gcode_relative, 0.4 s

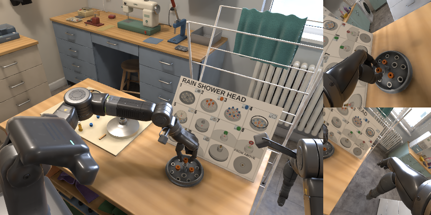R 557 -277 255, 0 0 -100, 97 24 0, 96, tips 15 -12 123, 21 106 124, 4 106 125, -13 107 122, -28 104 102. L 584 60 43, -1 0 -100, -61 79 0, 7, tips 15 -30 124, 16 -60 125, 7 -44 69, -10 -41 62, -22 -40 56. Base. Camera 61 -323 748, 57 58 -58, 73 -68 3

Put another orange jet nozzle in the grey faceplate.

T2 G91 G1 X0.4 Y1.8 Z-2.4 A0.2 B-0.1 C-0.3 S0.0
